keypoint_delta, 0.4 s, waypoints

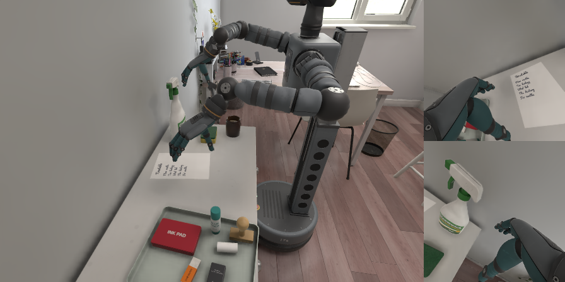R -71 358 958, 0 100 0, -99 0 14, 96, tips 15 -12 123, 21 106 124, 4 106 125, -13 107 122, -28 104 102. L -66 421 550, -1 100 -4, 97 2 25, 96, tips 15 12 123, 21 -102 126, 4 -106 125, -13 -107 121, -28 -104 103. Camera 1378, -1 57 82, 100 2 0

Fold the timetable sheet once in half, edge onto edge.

R500500500500500500500500500 L454534569501499484502502532t500500500i500496498m500500500r500500500l500500500
